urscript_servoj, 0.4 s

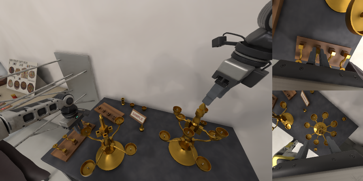R joints 132 78 -101 126 110 -100 30, 333 -299 369, 19 7 -98, 34 -94 0, 59. L joints 73 29 -90 58 87 -75 -92, 550 217 55, -4 -7 -100, -87 50 0, 13. Torso joints 464. Base. Head -11 33. Camera 128 -17 558, 82 -16 -54, -19 -98 0
servoj([2.3109, 1.3676, -1.7578, 2.1909, 1.9155, -1.7401, 0.5152]) # right
rq_move(119) # right
servoj([1.2756, 0.5130, -1.5696, 1.0070, 1.5149, -1.3155, -1.6059]) # left
rq_move(225) # left
set_torso([0.464])
set_base([0.000, 0.000, 0.0000])
set_head([-0.1932, 0.5727])

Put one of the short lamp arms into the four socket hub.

servoj([2.3123, 1.3656, -1.7567, 2.1885, 1.9175, -1.7420, 0.5152]) # right
servoj([1.3335, 0.5379, -1.5921, 1.0560, 1.5494, -1.3481, -1.5824]) # left
rq_move(255) # left
set_torso([0.463])
set_base([0.000, 0.000, -0.0001])
